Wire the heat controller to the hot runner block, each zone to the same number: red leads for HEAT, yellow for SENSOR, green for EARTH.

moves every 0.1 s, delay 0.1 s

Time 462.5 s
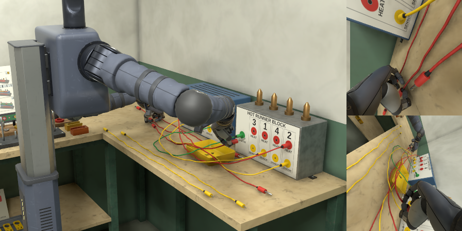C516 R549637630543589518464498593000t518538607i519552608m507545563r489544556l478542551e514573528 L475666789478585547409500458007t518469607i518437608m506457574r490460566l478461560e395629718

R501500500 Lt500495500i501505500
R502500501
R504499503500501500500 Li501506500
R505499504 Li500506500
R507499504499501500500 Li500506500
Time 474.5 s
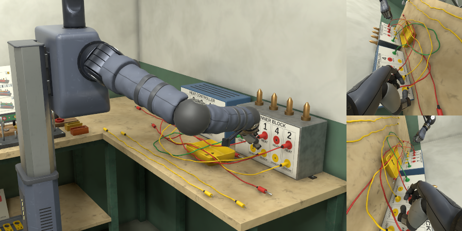C516 R571637625555577531464489593006t518532607i518562608m506544574r490541566l478539559e513580530 L485636750528588539422498562006t518468607i518438608m506457574r490459566l479461560e382612738

R485510468502516502500 L480509492501484500500
R491506481502510501500 L488506495501490500500
R495506487501508501500 L493505497500493500500
R495505487501507501500 L493504498500494500500
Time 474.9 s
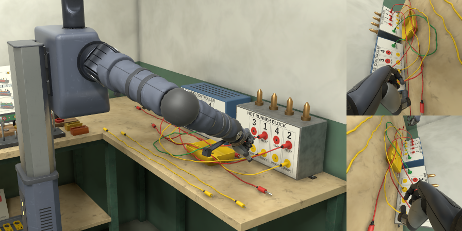C516 R565641612559578520485486598006t518532607i518562608m506544574r490541566l478539559e505570519 L477640747520587544410498543006t518468607i518438608m506457574r490459566l479461560e372616731

R493505487501507501500 L491504497500493500500
R492504486500507501500 L490503496500493500500
R493505485500508501500 L491504496501493500500
R494505486501508501500 L491504496501493500500
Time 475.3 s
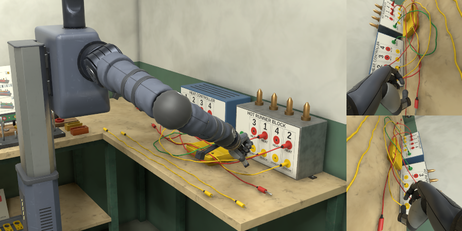C516 R562643606560579515495484599006t518532607i518562608m506544574r490541566l478539559e500571515 L473641746515587546406498534006t518468607i518438608m506457574r490459566l479461560e369618727

R494506486501508501500 L491504496500493500500
R494505486501508500500 L491504496500493500500
R493505485501508500500 L491504497500493500500
R493505485501507501500 L490504496500493500500
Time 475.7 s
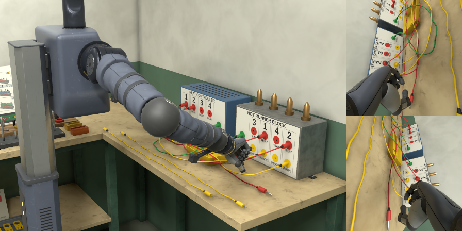C516 R559646600560579509507483598006t518532607i518562608m506544574r490541566l478539559e493574511 L469643744510587548403498524006t518468607i518438608m506457574r490459566l479461560e366620721

R493506484500508501500 L490504496501493500500
R492507482500511501500e477512493 L488506495501490500500
R489510475500518502500e465522493 L480510492501484500500
R488512471499524504500e457532496 L472512489501478500500
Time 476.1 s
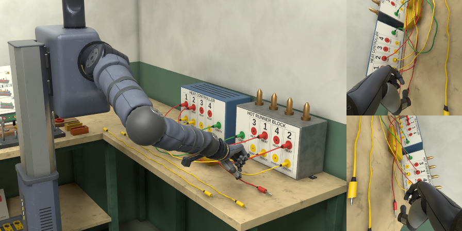C516 R556648592560580501522482596006t518532607i518562608m506544574r490541566l478539559e484578508 L464645742504587549401498510006t518468607i518438608m506457574r490459566l479461560e363623714

R489512475498526505500e463537504 L469513489501476500500
R493510484497527506500e477538511 L472513491501476500500
R498509491495527507500e489539518 L478515494501476500500
R500508495495526507500e497538522 L485515498501476500500
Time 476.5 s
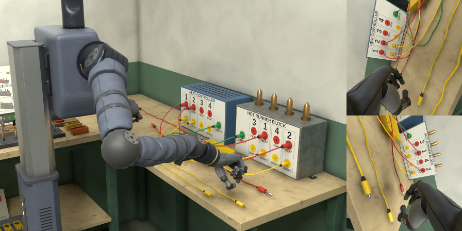C516 R552654581548584477559488580006t518532607i518562608m506544574r490541566l478539559e470593509 L451651738487586549403499475006t518468607i518438608m506457574r490459566l479461560e359628693

R500507496495523506500 L491513501501479500500e512508475
R500506496496519505500 L495510503501483500500e510505493
R500504497497513504500 L497507503501489500500e507503501
R499503499498508502500 L498505503501493500500e504502503
